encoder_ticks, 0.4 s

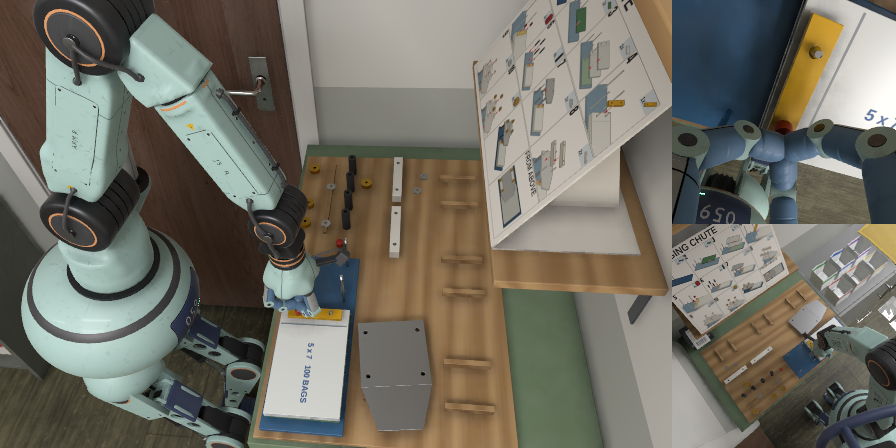R joints 8 11 137 2 24 90, 303 -45 67, 0 0 -100, -17 -98 0, 0, tips 0 -6 132, 5 3 132, -6 3 132. Torso joints 271. Base. Camera 482 -574 932, -12 64 -76, 99 11 -6
2137,2169,3609,2076,2321,3073,0,0,-6,132,5,3,132,-6,3,132,271,0,0,2048

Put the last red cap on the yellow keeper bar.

2096,2112,3589,2058,2397,3092,0,0,-10,130,5,4,128,-6,4,128,271,0,0,2048
